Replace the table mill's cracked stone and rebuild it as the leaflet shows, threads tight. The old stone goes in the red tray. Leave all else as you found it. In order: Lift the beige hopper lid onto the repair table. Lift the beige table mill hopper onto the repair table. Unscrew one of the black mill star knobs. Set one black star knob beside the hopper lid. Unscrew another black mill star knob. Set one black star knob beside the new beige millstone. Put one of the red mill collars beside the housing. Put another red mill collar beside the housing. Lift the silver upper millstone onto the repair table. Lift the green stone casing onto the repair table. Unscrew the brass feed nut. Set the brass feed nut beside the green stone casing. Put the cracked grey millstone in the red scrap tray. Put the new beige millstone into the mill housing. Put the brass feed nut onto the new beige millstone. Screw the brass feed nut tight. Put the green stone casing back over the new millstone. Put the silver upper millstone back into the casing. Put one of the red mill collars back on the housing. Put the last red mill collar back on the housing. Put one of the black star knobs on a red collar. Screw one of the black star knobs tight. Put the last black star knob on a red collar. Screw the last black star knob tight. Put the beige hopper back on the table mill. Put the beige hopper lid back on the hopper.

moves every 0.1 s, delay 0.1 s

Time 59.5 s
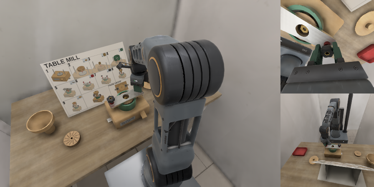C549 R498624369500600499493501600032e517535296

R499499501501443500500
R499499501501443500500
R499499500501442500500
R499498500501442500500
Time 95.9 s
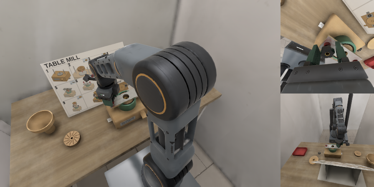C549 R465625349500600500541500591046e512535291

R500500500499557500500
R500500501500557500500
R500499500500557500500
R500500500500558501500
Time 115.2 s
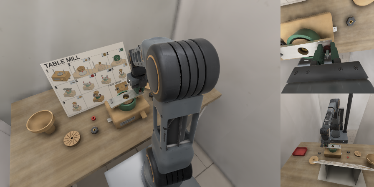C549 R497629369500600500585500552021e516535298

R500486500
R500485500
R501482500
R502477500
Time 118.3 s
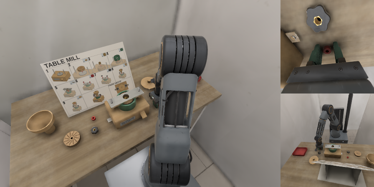C549 R526663372500600500585500552044e523545321

hold
hold
hold
hold
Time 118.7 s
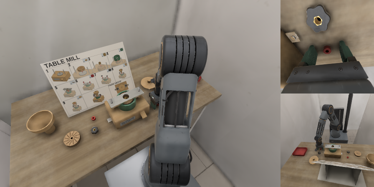C549 R526663372500600500585500552066e523545321

R500494500
R500483500
R500471500
R500460500
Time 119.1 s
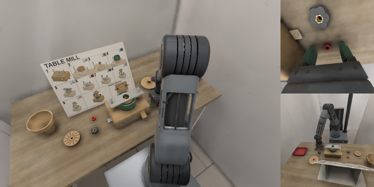C549 R526656372500600500585500552066e523542316

R500453500
R500451500
R500451500
R499451500
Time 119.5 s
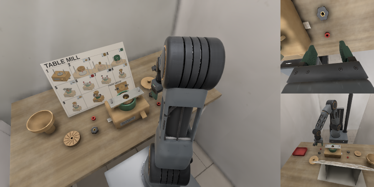C549 R526635372500600500585500552066e522536302

R493455498499505500500
R481463495499514500500
R470474493500526500500
R463486490500538500500
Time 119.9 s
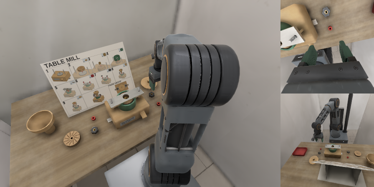C549 R519618370500600500595500533066e521534292

R459495489500545501500
R458499489500548501500
R458499488500550501500
R458499488500549501500
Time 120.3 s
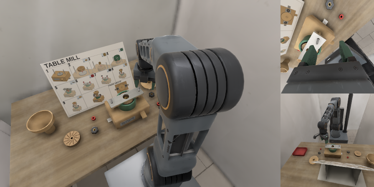C549 R501617364500600500593500462066e519534288

R458503488500546501500
R459510489500542501500
R467518492500531501500
R481527496500515501500
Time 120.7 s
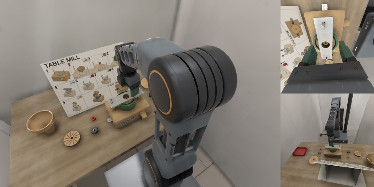C549 R484620359501600500555500416066e517534290

R492530498
R497525499
R499515500
R500507500
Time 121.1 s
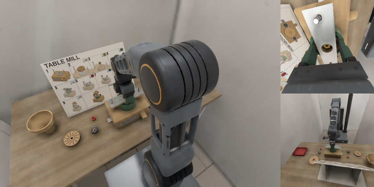C549 R482631359500600500552500415066e514535295

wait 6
R500500500500500500460
R500500500500500500460
R500500500500500500460
hold
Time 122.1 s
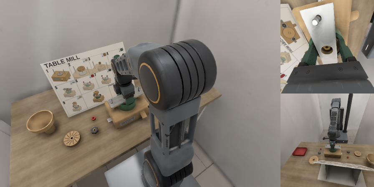C549 R482631359500600500552500415066e514535295

R500500500500500500460
R500500500500500500460
R500500500500500500490
R500500500500500500490
R500497500500500500490
R500491500
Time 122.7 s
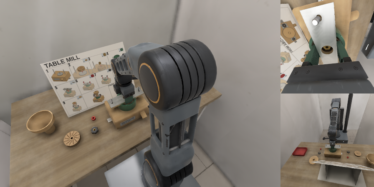C549 R482631359500600500552500415052e514535295

R500484500
R501482500
R501480500
R500475500
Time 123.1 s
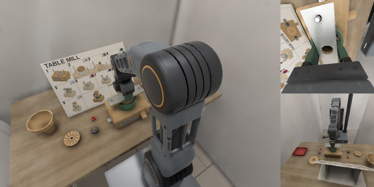C549 R482625359500600500552500415052e516534291

R499467498
R497459495
R491464486
R479485469
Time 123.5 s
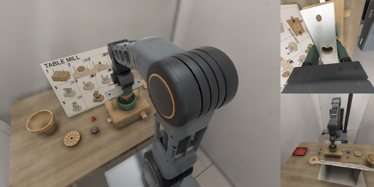C549 R481610357500600501552501415052e519533284

R471507457
R469518452
R468522452
R468524452
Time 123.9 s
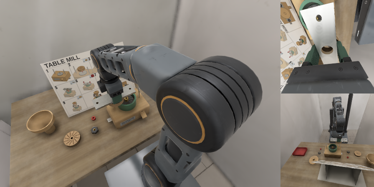C549 R469614338500600501552500415052e522533279

R468524451
R469524451
R470526454499500501500
R473530459
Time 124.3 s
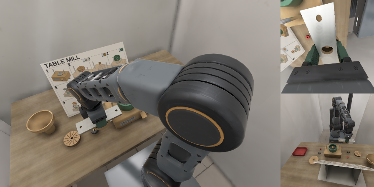C549 R455625317500600501552501415052e519533282

R479534468
R488539481
R495541492
R499540498
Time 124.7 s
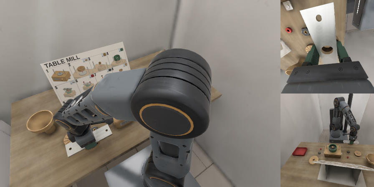C549 R448643305500600500552500415052e506535285

R500535500
R501528501
R501520501
R501513500
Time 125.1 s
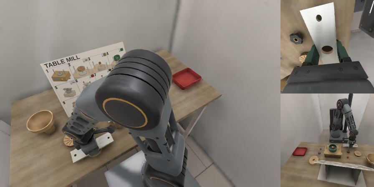C549 R448656306500600500552500415052e496538289

R500507500
hold
hold
hold
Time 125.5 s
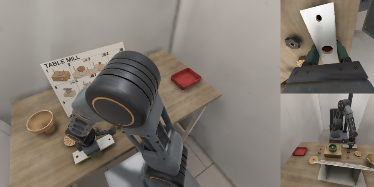C549 R448658306500600500552500415052e494539290

R500501500500500500511
hold
hold
hold
hold
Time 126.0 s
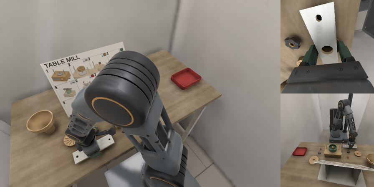C549 R448658306500600500552500415063e494539290

hold
R500495500
R500483500
R504470504
R511461511
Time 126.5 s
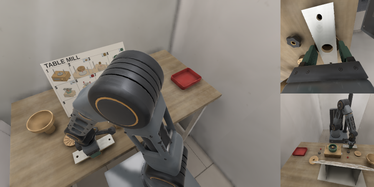C549 R448651306500600500552500415063e501536288

R520461522
R531468534
R539475542
R541478544
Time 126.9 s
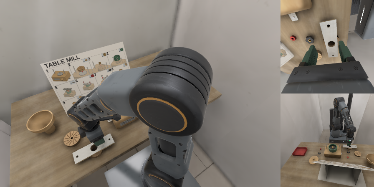C549 R458637317499600500552500415063e516534284

R542479545
R542480545
R540481543
R537484540
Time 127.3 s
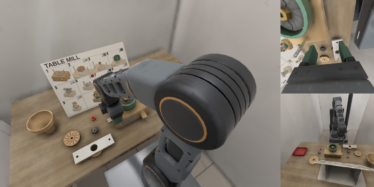C549 R476628337499600499552500414063e521533280

R530490533
R521500522
R512506513
R504504506501500499500
